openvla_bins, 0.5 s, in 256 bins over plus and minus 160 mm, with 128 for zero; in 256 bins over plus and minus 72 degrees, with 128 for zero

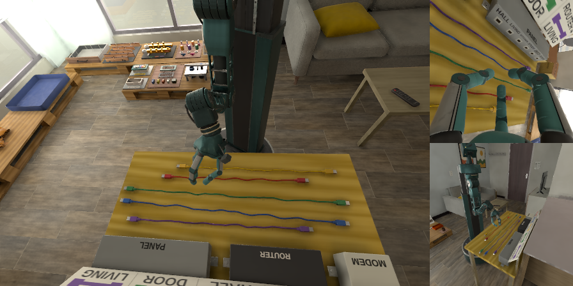R -52 113 626, -33 90 28, -94 -31 -10, 31, tips 0 -24 153, 21 12 153, -21 12 153. Base. Camera 684, -10 -57 -82

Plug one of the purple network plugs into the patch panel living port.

86 155 125 128 138 145 54 128 128 128 128 128 128 128 128 128 128 128 128
